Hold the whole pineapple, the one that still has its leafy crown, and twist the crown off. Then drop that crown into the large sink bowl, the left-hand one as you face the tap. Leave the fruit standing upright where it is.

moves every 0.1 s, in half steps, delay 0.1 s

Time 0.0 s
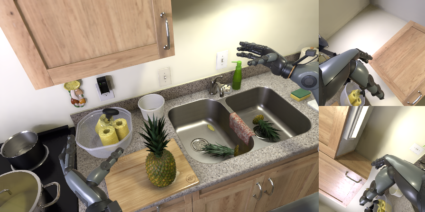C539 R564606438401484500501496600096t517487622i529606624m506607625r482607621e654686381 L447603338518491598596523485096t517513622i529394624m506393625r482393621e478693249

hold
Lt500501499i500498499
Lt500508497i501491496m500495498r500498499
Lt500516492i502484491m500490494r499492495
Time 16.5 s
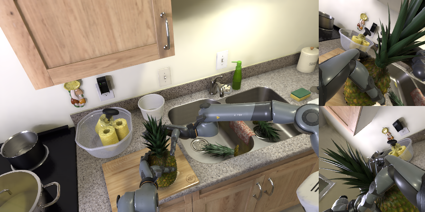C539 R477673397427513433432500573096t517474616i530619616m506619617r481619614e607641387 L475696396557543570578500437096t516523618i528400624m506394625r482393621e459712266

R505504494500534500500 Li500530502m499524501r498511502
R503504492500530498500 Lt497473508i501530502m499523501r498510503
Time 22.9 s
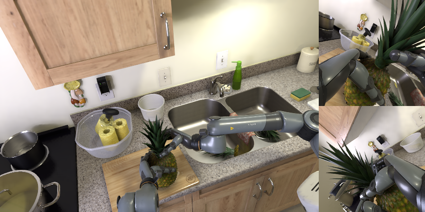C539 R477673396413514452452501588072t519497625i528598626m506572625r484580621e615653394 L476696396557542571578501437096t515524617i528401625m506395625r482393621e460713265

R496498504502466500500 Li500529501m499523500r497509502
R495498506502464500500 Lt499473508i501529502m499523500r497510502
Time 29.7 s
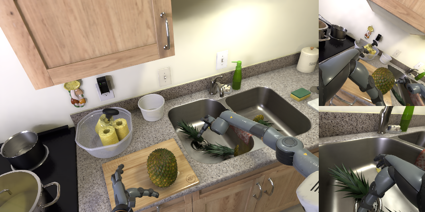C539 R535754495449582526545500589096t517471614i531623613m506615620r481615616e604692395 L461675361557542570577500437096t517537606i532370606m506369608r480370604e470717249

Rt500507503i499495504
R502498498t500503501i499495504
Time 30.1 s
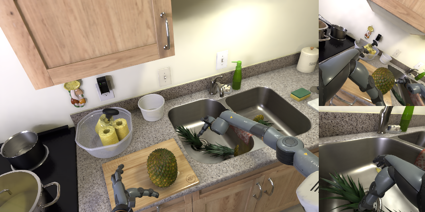C539 R535753495449582526545500589096t517478617i530617617m506616620r481615616e606691396 L461675361557542570577500437096t517537606i532370606m506369608r480370604e470717249

R507448485i500498501
R510436477
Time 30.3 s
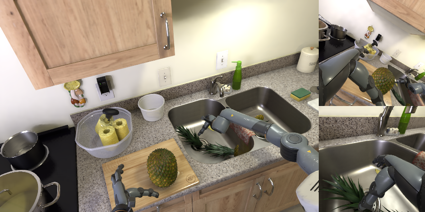C539 R536747493449582526545500589096t517478617i530615618m506616620r481615616e611687397 L461675361557542570577500437096t517537606i532370606m506369608r480370604e470717249

R513426471
R513418465
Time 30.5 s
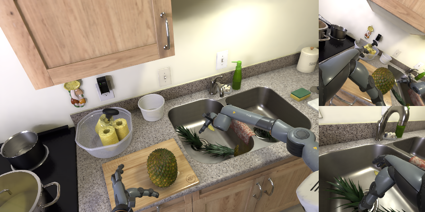C539 R537739490449582527545500589096t517478617i530615618m506616620r481615616e617682399 L461675361557542570577500437096t517537606i532370606m506369608r480370604e470717249

R514414461
R512416457
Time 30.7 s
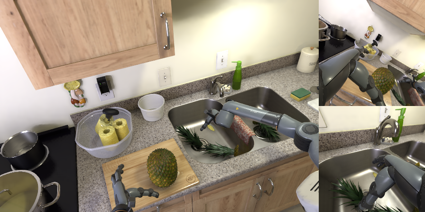C539 R538732487449582527546500589096t517478617i530615618m506616620r481615616e620679399 L461675361557542570577500437096t517537606i532370606m506369608r480370604e470717249

R510418453
R511420451
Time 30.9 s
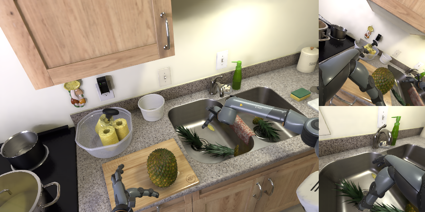C539 R540721481449581527546500589096t517478617i530615618m506616620r481615616e628670399 L461675361557542570577500437096t517537606i532370606m506369608r480370604e470717249

R509424449
R507430446
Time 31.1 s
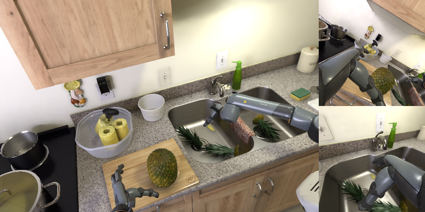C539 R541713475449581527546500589096t517478617i530615618m506616620r481615616e632666398 L461675361557542570577500437096t517537606i532370606m506369608r480370604e470717249

R507438450
R506448456
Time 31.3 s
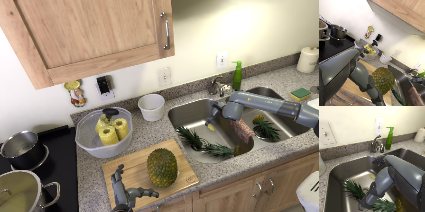C539 R542706470448581527546500589096t517478617i530615618m506616620r481615616e636662397 L461675361557542570577500437096t517537606i532370606m506369608r480370604e470717249

R503460462
R503470470
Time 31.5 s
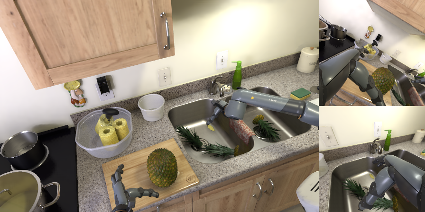C539 R542701465448582526545500589096t517478617i530615618m506616620r481615616e638660396 L461675361557542570577500437096t517537606i532370606m506369608r480370604e470717249

R501482484
hold
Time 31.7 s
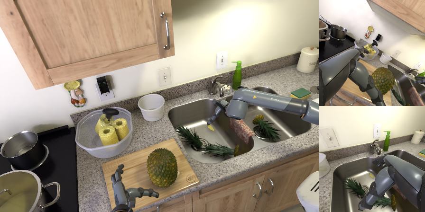C539 R543699463448582526545500589096t517478617i530615618m506616620r481615616e639658395 L461675361557542570577500437096t517537606i532370606m506369608r480370604e470717249

R500500500
hold
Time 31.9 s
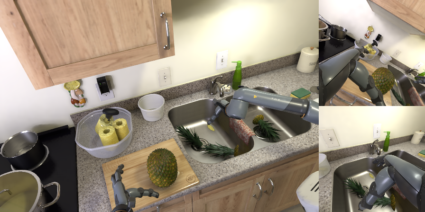C539 R543699463449582526545500589096t517478617i530615618m506616620r481615616e639658395 L461675361557542570577500437096t517537606i532370606m506369608r480370604e470717249

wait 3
R500502500
hold
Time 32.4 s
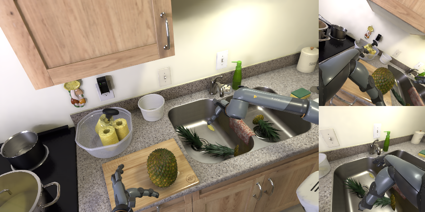C539 R543699463449582526545500589096t517478617i530615618m506616620r481615616e639658395 L461675361557542570577500437096t517537606i532370606m506369608r480370604e470717249

hold
hold
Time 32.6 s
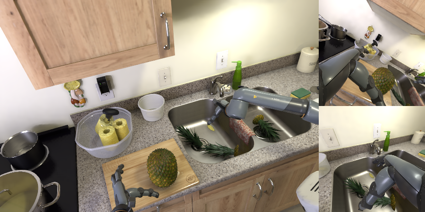C539 R543699463449582526545500589096t517478617i530615618m506616620r481615616e639658395 L461675361557542570577500437096t517537606i532370606m506369608r480370604e470717249

hold
hold
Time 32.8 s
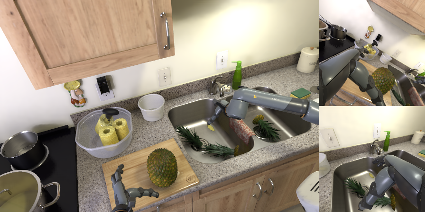C539 R543699463449582526545500589096t517478617i530615618m506616620r481615616e639658395 L461675361557542570577500437096t517537606i532370606m506369608r480370604e470717249

hold
hold
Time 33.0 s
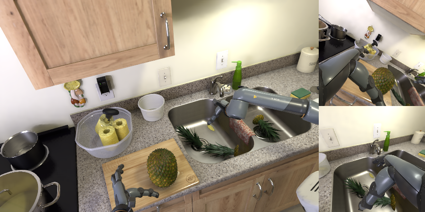C539 R543699463449582526545500589096t517478617i530615618m506616620r481615616e639658395 L461675361557542570577500437096t517537606i532370606m506369608r480370604e470717249

hold
hold
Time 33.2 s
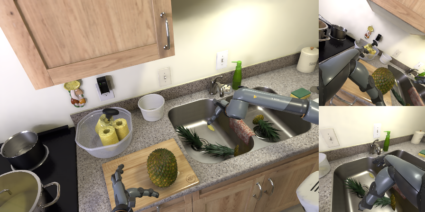C539 R543699463449582526545500589096t517478617i530615618m506616620r481615616e639658395 L461675361557542570577500437096t517537606i532370606m506369608r480370604e470717249

done
